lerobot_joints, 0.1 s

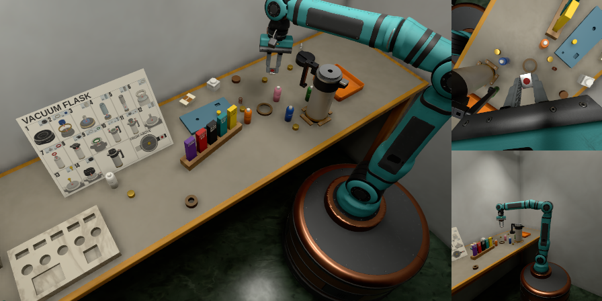R joints -24 -8 105 10 89 55, 487 237 212, -17 12 -98, 53 85 1, 23. Camera -294 839 1017, 53 -28 -80, -46 -89 1
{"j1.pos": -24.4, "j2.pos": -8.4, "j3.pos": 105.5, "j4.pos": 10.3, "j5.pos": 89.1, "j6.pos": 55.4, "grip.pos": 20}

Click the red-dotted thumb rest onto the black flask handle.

{"j1.pos": -21.0, "j2.pos": -10.8, "j3.pos": 104.7, "j4.pos": 6.6, "j5.pos": 96.1, "j6.pos": 33.1, "grip.pos": 0}
